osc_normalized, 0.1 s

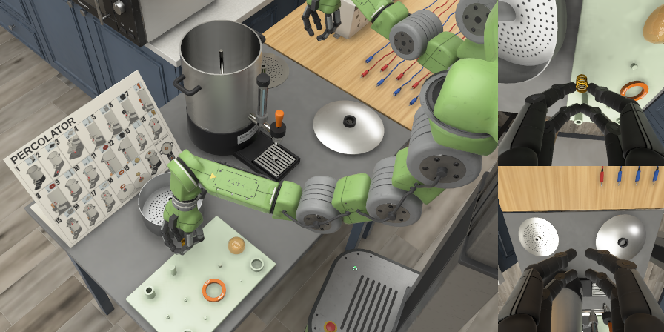R 494 -369 270, 0 0 -100, -97 26 0, 12, tips 19 -14 146, 18 14 147, -18 14 147, -18 -14 146. L 561 341 79, 2 27 -96, -100 9 0, 14, tips 18 15 146, 18 -14 146, -18 -6 145, -18 5 146. Base. Camera 137 813 1256, 26 -53 -81, -89 -45 1

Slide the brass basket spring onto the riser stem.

[0.000, 0.000, 0.000, 0.000, 0.000, 0.000, 0.81, 0.000, 0.000, 0.000, 0.000, 0.000, 0.000, 0.000, 0.000, 0.000, 0.000, 0.000, 0.000, 0.035, -0.066, 0.120, 0.001, -0.004, -0.049, 0.99, 0.000, 0.000, 0.000, 0.000, 0.000, 0.000, 0.000, 0.000, 0.000, 0.000, 0.000, 0.000, 0.000, 0.000, 0.000]
